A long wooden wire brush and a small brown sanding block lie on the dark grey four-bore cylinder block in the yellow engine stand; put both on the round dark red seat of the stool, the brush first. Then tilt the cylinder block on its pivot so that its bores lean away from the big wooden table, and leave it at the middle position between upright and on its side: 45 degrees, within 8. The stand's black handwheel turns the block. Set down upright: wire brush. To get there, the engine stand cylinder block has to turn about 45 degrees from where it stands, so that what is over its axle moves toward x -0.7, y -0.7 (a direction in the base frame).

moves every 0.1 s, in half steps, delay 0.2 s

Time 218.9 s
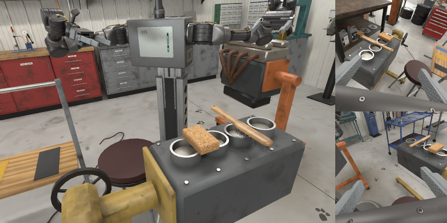C526 R429530480591538482485490402110e344538542 L601524473436539434429500570110e639538567

hold
L500500498
L496504492502500502500
L491510482508500506500
L483516471512500509500
L474524457519500511500e510504448
L464532446525500513500e513504427
L455538436531500515500e512500413
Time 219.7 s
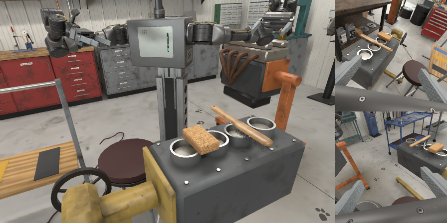C526 R429530480591538482485490402110e344538542 L599526469434540437429493570110e640538562

L443542428535498516500e508498408
L433548423539498514500e501494398
L420554421543496512500e501488384
L410560422546494508500e492482374
L403564424550492502500e482474367
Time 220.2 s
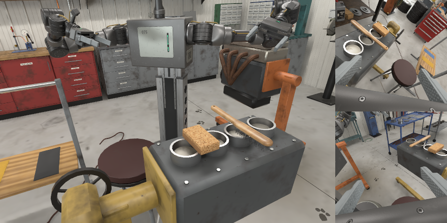C526 R430530480591538482485490402110e344538542 L588535454429546447431468565110e642538543

L399564428550490496500e472464363
L395568435550486490500e462456366
L397566442547482484500
L404568450543478478500e438444375
L414566456537474472500e429438381
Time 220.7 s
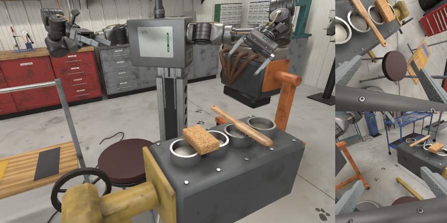C526 R430530480591538482485490402110e344538542 L562552434433566467426444538110e634528505

L426560459531470469500e419426391
L440554463524468465500e416426404
L454546464516466463500e410422416
L470536465508466462500e407424428
L484526465500464462500e407424442
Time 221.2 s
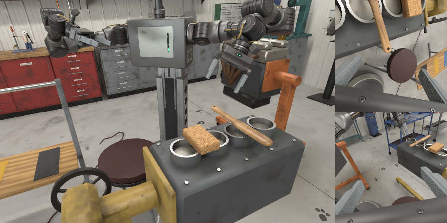C526 R429530480591538482485490402110e344538542 L544567424459588476409459504110e615511480

L494514464494464462500e408426454
L502504464489466466500e408428464
L508494464485470469500e415434474
L512488465483474473500e425442483
L513482469481476477500e431450489
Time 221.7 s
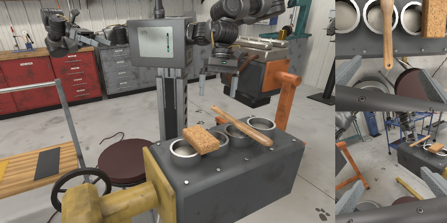C526 R429530480591538482485490402110e344538542 L541571415495594467404487477110e593494469

L513480473481480481500e442460493
L511480477483484485500e454468496
L511482483487488489500e464476498
L508488490492492492500e476484499
L504494496e486492501
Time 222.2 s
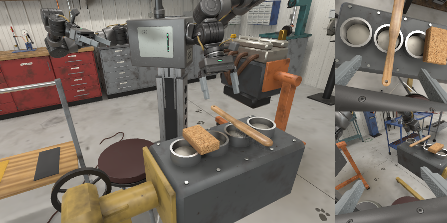C526 R429530480591538482485490402110e344538542 L544567408518587455408498461110e580485467

L502498498
hold
hold
hold
L504520490500500500460
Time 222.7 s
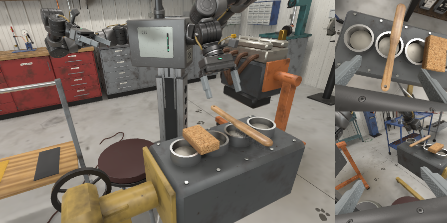C526 R429530480591538482485490402110e344538542 L545566407521586453409500459110e578483467

L509544478500500500460
R500500500 L514568465500500498460e503556470
L516576459500500500467e505566468
L516574461e507566472
L515562467e507562476
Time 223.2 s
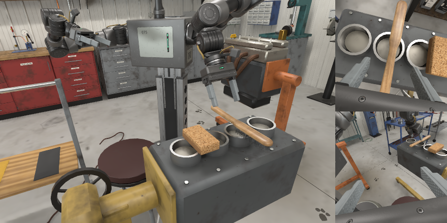C526 R429530480591538482485490402110e344538542 L547577401522586453409500459066e579492463

L511546475e505548482
L507534484e501532488
L504518490e498516494
hold
L500498500
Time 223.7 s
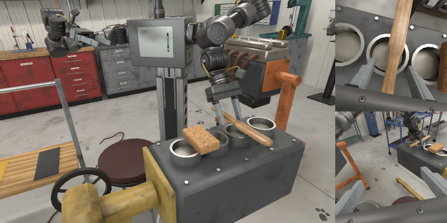C526 R429530480591538482485490402110e344538542 L550588396521586453409500458060e580502459

L500498502
hold
L500500500500498498460
L500500500500498498460
L500500500500500500460
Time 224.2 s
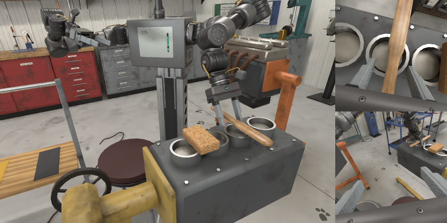C526 R430530480591538482485490402110e344538542 L550588396522586453409500458060e580502459

L502500500500500500460
L502500500500500500460
hold
hold
hold
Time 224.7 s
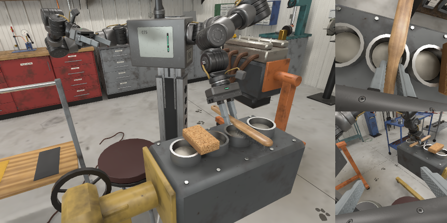C526 R430530480591538482485490402110e344538542 L550588395522586453409500458020e579502459

L498492504
L496476508
L495458512
L491442516
L491438518
L491440518
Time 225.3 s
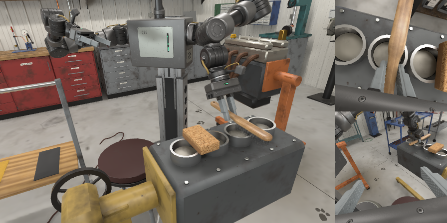C526 R429530480591538482485490402110e344538542 L549583397522586453409500458019e580500460

L495458514
hold
hold
hold
L474502511500506500500
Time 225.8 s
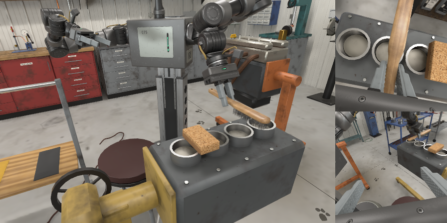C526 R429530480591538482485490402110e344538542 L547573400522586454409500458019e580494462

L445504522498514500500
L413506534498522500500e462490490
L400508540500526500500e451488488
L390510545500528500500e441486489
L388512547500530500500e439488489
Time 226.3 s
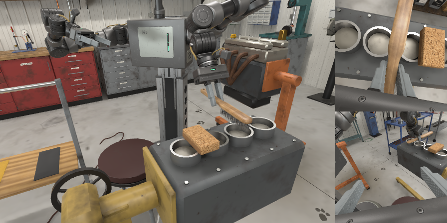C526 R429530480591538482485490402110e344538542 L534574406516586451405500469019e574493461

L388512547500530500500
L388512547500530500500
L390518549500530500500
L392524551500530502500
L394532553500532502500e428510491
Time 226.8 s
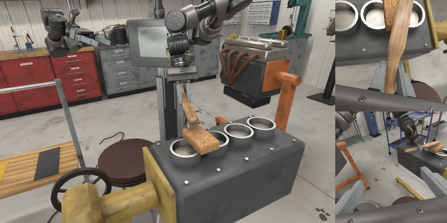C526 R429530480591538482485490402110e344538542 L507578417504586448400501494019e557491458

L398540557500532500500
L404546556500532500500
L406552558500532500500
L412558558500532502500
L417566562500532502500e432544493
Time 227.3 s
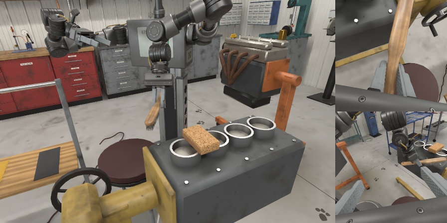C526 R429530480591538482485490402110e344538542 L482588430490586450402501520019e540496455

L425572561500530502500e434550495
L431576561498530500500e434556497
L435580561498530500500e442566497
L439584561500530500500e446572498
L443586561500530500500e448572502
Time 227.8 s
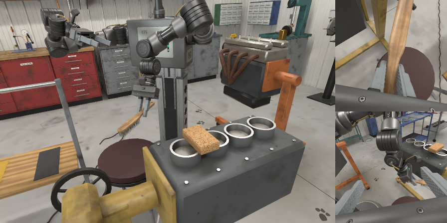C526 R429530480591538482485490402110e344538542 L464606445477586454411501545019e523510454

L443586561500530502500e452576504
L443586563500530502500e454576508
L443586561500528502500
L446592556500528500500
L452594550500524500500
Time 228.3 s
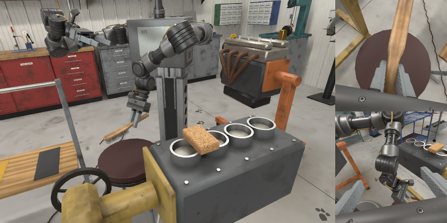C526 R429530480591538482485490402110e344538542 L449627460466586461425500566019e511528456

L464598540500520500500e485596515
L473596529500514502500e501600514
L485588517500508502500e511594514
L490578510500504502500e519586513
L498564504e517570513
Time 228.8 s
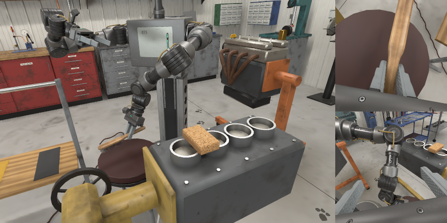C526 R429530480591538482485490402110e344538542 L440650469461586467435500576019e507551460

L500554502
L500538498
L500526500
hold
hold
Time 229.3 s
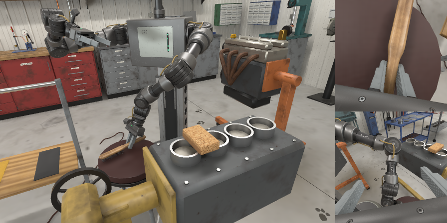C526 R429530480591538482485490402110e344538542 L440662469460586467436500577019e509562462

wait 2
L500500498500500500540
L500500500500502500540
L500500500500500500540
L500500500500500500540
L500500500500500500540
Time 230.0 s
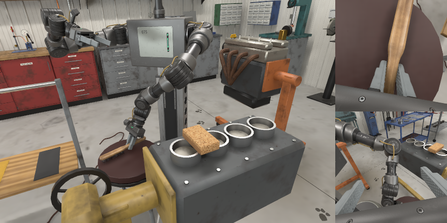C526 R429530480591538482485490402110e344538542 L440663469460586467436500577027e509562462

L500500500500500500540
L500500500500500500532
hold
hold
hold
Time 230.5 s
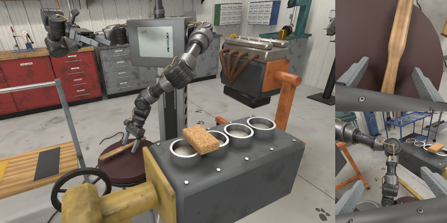C526 R429530480591538482485490402110e344538542 L440663469460586467436500577095e509563462

L502496502
L502478502
L500456500
L500428496
L504406496500498500500
L511390485498492500500e505422476
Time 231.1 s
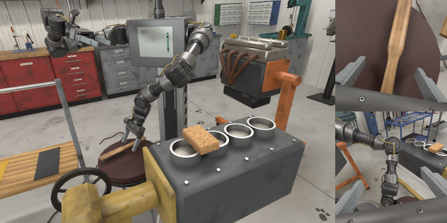C526 R429530480591538482485490402110e344538542 L440658469460586467436500577095e510558460

L521386475500486500500e507412478
L532390461500478500500
L542396450500474498500
L550400444500470498500
L551402442500468500500
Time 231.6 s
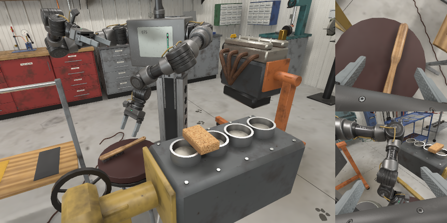C526 R429530480591538482485490402110e344538542 L444634465463585464430500572095e512542456

L553404440500466500500
L553404438500464498500e528410497
L553404438500464498500e524392505
L555406436500464498500e530392509
L559412433500466500500e535394514
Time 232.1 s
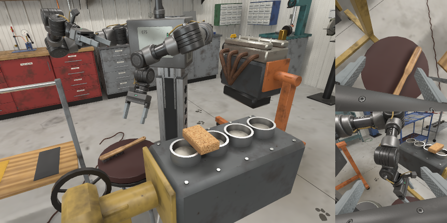C526 R429530480591538482485490402110e344538542 L457608450475586455413500548095e521517453

L563418431500466500500e543410514
L567424427500466500500
L571428423500464500500
L573436421500464500500e547444514
L574442419500466498500e541448516
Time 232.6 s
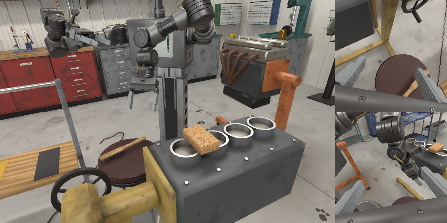C526 R429530480591538482485490402110e344538542 L472588433489586450402500522095e532498456

L576448417500466498500e541464512
L578456414500466500500e542484504
L582464412500466500500
L582468410500466500500
L582474412500468500500
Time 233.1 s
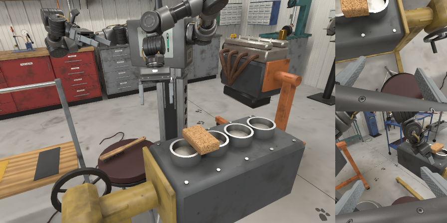C526 R429530480591538482485490402110e344538542 L490575413504586449400500493095e543490458

L580476414498468500500
L573480423498472498500
L561482433498474498500
L548486448500482500500
L534488462498486500500
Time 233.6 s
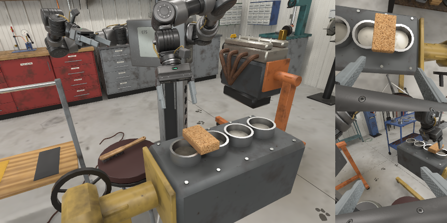C526 R429530480591538482485490402110e344538542 L509569393517586452406500467095e546492457

L519492479
hold
L500500500500500500500
hold
hold
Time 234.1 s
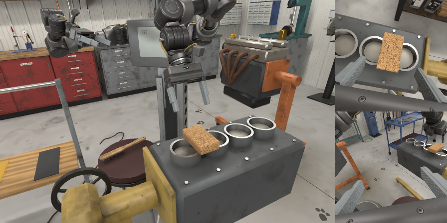C526 R429530480591538482485490402110e344538542 L515567386521586453409500459095e546493456

L506520490
L511542477
L519566467e493540484
L518574461e495550482
L518572463e499560480
L517562469500500500500e499558482
